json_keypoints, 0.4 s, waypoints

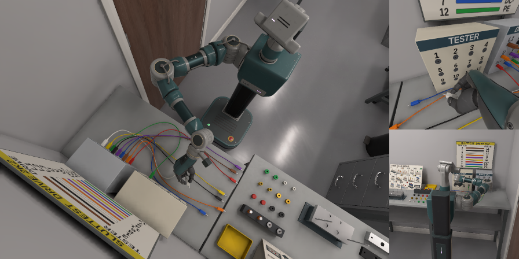R 657 -3 107, 35 49 -80, 79 -62 -4, 0, tips 16 35 124, 16 57 125, 6 45 63, -10 42 56, -22 41 51. Base. Camera 704 -1 1003, -28 -11 -95, -55 84 6
{"arm": {"points": [615.3, -61.4, 202.7, 648.9, 3.6, 107.0, 664.8, -8.9, 106.2], "thumb": [15.8, 35.4, 123.7], "index": [16.0, 56.6, 125.1], "middle": [6.5, 44.6, 63.1], "ring": [-9.8, 41.7, 56.3], "little": [-21.9, 41.5, 51.2]}, "base": [0.0, 0.0, 0.000]}

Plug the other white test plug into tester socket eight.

{"arm": {"points": [591.8, -115.2, 227.1, 646.2, -68.4, 130.5, 655.6, -86.0, 129.2], "thumb": [18.6, 62.0, 112.8], "index": [21.0, 30.4, 113.1], "middle": [6.5, 44.7, 62.8], "ring": [-9.8, 43.5, 55.4], "little": [-21.3, 40.8, 51.5]}, "base": [-0.1, 0.0, 0.000]}
